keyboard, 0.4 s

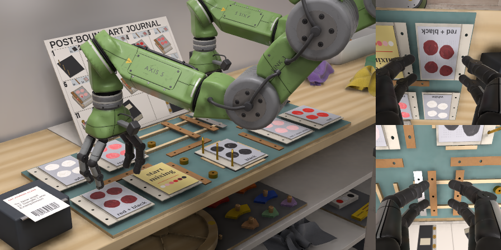R 37 533 1442, 1 100 -1, -74 0 -68, 30, tips 18 -22 147, 18 24 147, -18 24 147, -18 -24 147. L -165 542 1063, 0 100 0, -74 0 -67, 76, tips 18 46 147, 18 -46 147, -18 -46 147, -18 46 147. Base. Camera 626, -1 38 92, 100 2 0

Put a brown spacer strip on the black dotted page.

R> a14 f7 w32 x18 thumb 0 5 -1 index 0 -6 -2 middle 0 -6 -2 ring 0 6 -2
